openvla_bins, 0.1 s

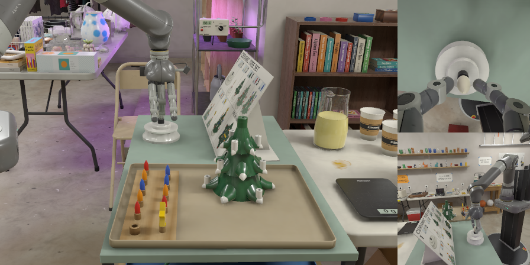R -129 -73 1479, -1 95 31, 18 31 -93, 31, tips 0 -28 176, 30 125 157, 0 26 178, -30 122 159. Base. Camera 555, 2 -93 -36

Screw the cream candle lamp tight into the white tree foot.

128 128 128 129 91 114 52 128 128 128 128 128 128 128 128 128 128 129 127 128 128 128
